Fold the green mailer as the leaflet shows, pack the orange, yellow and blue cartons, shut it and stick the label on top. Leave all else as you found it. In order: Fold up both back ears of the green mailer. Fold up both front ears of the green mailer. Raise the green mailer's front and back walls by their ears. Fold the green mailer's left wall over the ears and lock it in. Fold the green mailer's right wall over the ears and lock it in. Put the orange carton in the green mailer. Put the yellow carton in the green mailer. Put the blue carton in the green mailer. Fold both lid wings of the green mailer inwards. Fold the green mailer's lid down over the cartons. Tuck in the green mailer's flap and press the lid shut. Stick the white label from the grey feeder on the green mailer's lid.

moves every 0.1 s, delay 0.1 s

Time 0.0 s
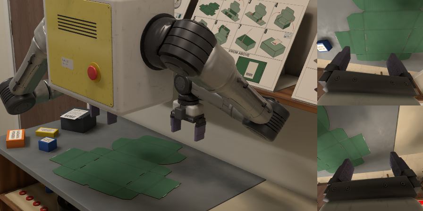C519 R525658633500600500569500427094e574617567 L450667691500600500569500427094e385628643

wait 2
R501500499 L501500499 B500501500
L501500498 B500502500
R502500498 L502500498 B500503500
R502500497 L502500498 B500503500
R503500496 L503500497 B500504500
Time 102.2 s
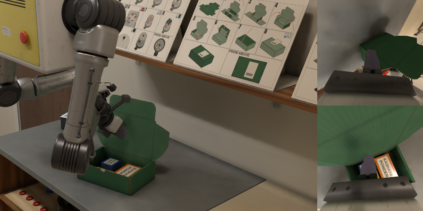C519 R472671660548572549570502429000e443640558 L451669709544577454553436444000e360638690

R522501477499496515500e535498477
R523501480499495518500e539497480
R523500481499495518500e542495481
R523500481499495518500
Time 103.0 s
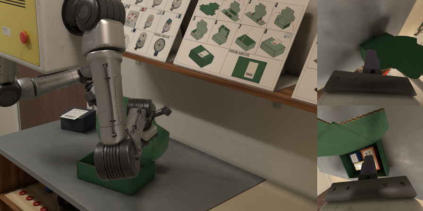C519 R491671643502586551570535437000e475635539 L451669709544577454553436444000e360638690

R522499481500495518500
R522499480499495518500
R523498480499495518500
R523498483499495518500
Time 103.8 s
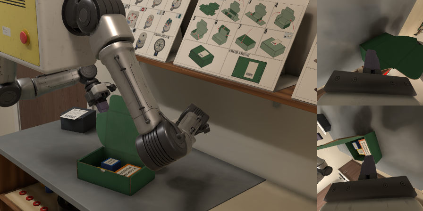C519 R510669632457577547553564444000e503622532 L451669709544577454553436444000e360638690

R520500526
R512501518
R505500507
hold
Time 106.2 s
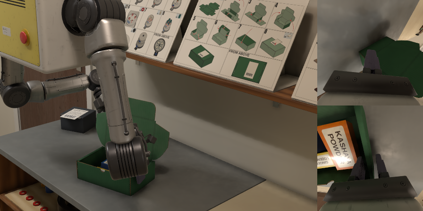C519 R483699630514597522585500447030e481634541 L460676709543577453551436443000e368639692

hold
R500499500500500500470
hold
hold
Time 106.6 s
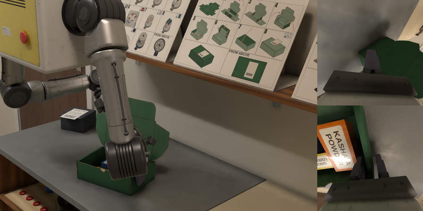C519 R483699630514597522585500447029e481635541 L460676709543577453551436443000e369639691

hold
hold
hold
R499500500500501500500
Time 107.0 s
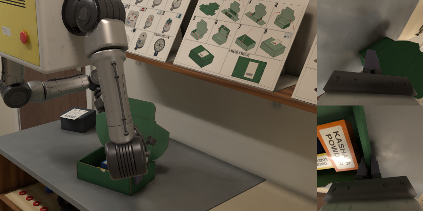C519 R483699630514597522585500447009e481635541 L460676709543577453551436443000e369639691

R497500500500504500500
R493500500500508500500
R490500500500511500500
R488500501500512500500
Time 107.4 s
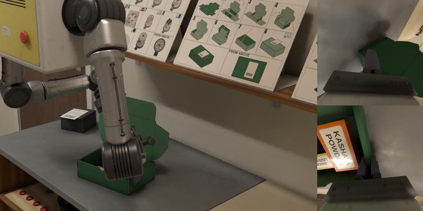C519 R481699630515597521581500441009e478635541 L460676709543577453551436443000e369639691

R488500502500512500500
R489500502500511500500
R492500501500508500500
R495500501500505500500 L499500498
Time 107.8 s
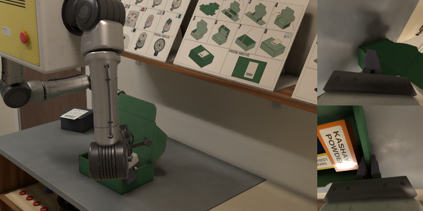C519 R477699631518597518570500428009e469637542 L460676709543577453551436443000e369639691

L492499492
L484499486
R499500500500501500500 L479500483
L480500482
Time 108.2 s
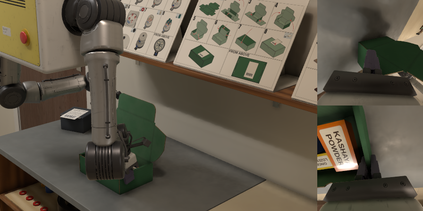C519 R476699631519597518568500427009e467637543 L456676705543577453552436443000e365639689

L482502483e482499483
L485504484e485499484
L489505486
L492505488
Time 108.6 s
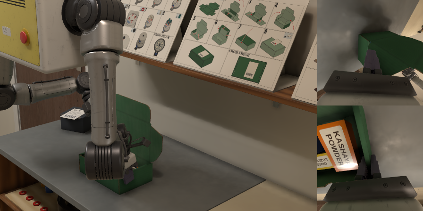C519 R476699631519597518568500427009e467637543 L449677699543577453552436443000e357638683

L495503493
L499501498
L502498509
L504495518
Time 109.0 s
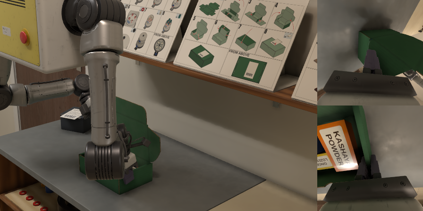C519 R476699631519597518568500427009e467637543 L447678697543577453551436443000e355638681

L502489522
R501500500500501500521 L498485519
L495482515
L494483512
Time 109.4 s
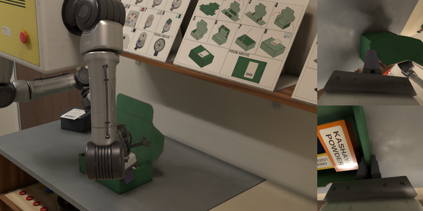C519 R476699631519597518568500427009e467637543 L447673705543577453552436443000e356637687

R500500500 L496489506
R499498500 L498496502
R499483499
R501468499
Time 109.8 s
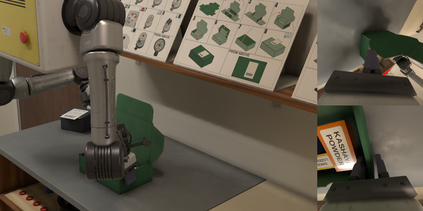C519 R476698631519597517567500426030e467637543 L446669707543577453551436443000e355636689

R503462499500500501500
R507465498501499503500
R512474497504499508500
R517482495507498513500
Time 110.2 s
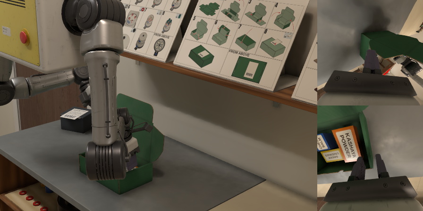C519 R477683630516597519568503427030e468636540 L446669707543577453551436443000e355636689

R521487494509497516500
R523488494509497517470
R523489493509498517500
R523488493509498517500
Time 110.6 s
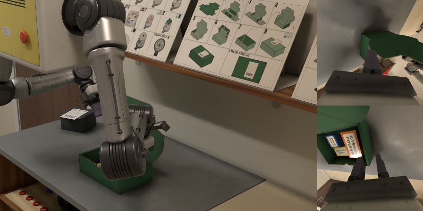C519 R486678628493595531567527431030e479631533 L446669707543577453551436443000e355636689

R523488493509498517500
R523488494509498517500
R522488496509498517500
R522489499508498516500
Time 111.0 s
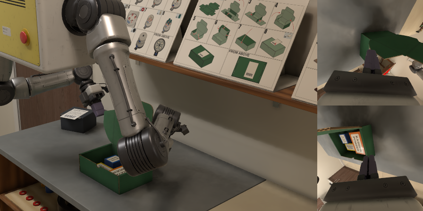C519 R495673625470586542559551438000e491624527 L446669707543577453551436443000e355636689

R525491508506498512500
R526494518504499507500
R525496526
R521499527
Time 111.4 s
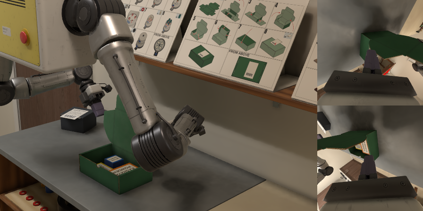C519 R506669630457577548552564443000e500621530 L446669707543577453551436443000e355636689

R513500518
hold
R500500499
R500500499
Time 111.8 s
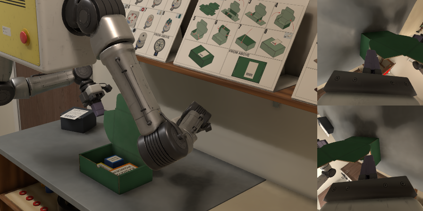C519 R510669636457577547552564443000e504624537 L446669707543577453551436443000e355636689

hold
hold
hold
R500500511500499500500 L507500497500499500500
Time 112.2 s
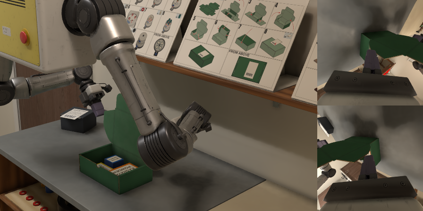C519 R510669636457577547552564443000e504624537 L446669707543577453551436443000e355636689

R499500521500498500500 L513500494500498500500
R498500521 L513499494
R496500510 L508499494
R494500501 L503500495
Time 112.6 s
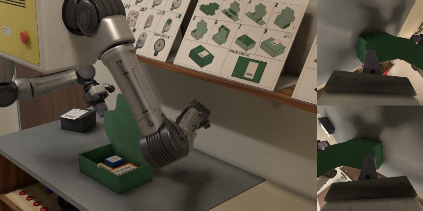C519 R510669642456577547553564444000e505627543 L450669705544577453552436444000e358637688

R493500497 L500500496
R490500497 L498500492
R486500497 L497499487
R482499496 L495499482
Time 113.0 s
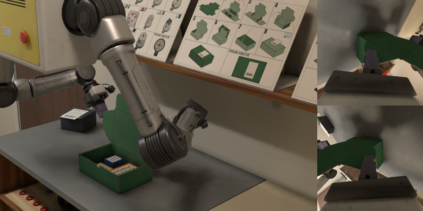C519 R507669641456577546553564444000e504627542 L450669703544577454553436444000e357638687

R479500496 L496500480
R477500498 L497501478
R476500500 L498501477e495503481
R475501503 L501501476
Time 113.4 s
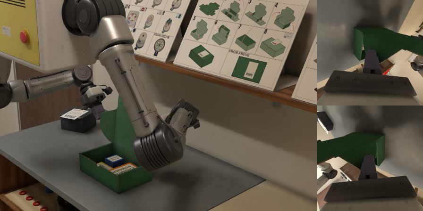C519 R500668639456577546553564444000e501627539 L448668695544577453552436444000e354637683

R476501506 L503500477
R479501509 L506500480
R481500510 L507500482
R486501510 L509501485
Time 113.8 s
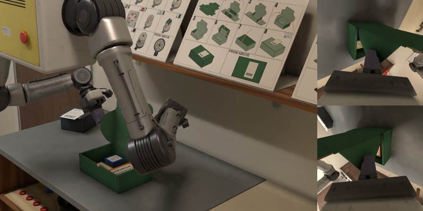C519 R491668642456577546553564444000e497629540 L449668687544577453552436444000e354639677

R492501508 L507501491500499500500
R510498493500505500500 L493498509500495500500
R527495477500509500500 L478495528500492500500
R536493475500507500500 L478493537500493500500
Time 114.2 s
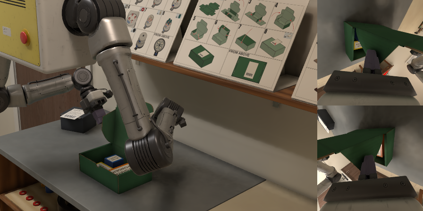C519 R492668641458577548550564442000e495630540 L449668687546577456555436446000e354639675

R535493485 L488493537
R525495496 L497495526
hold
R500501498
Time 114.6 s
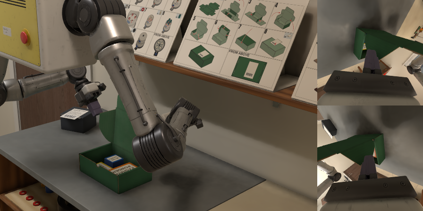C519 R503666636460577550548564440000e500624534 L444665699548577458557436449000e349636681

hold
hold
R500500501
hold
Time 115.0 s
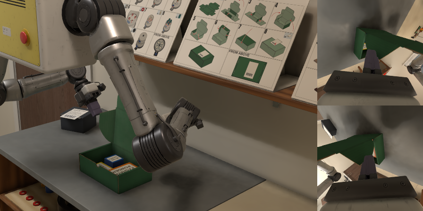C519 R503666636460577550548564440000e500624534 L444665699548577458557436449000e349636681

hold
R501498512500501500500 L513498503500501500500
R502496524 L525496504500502500500e526508508
R499495532500501500500 L531495501
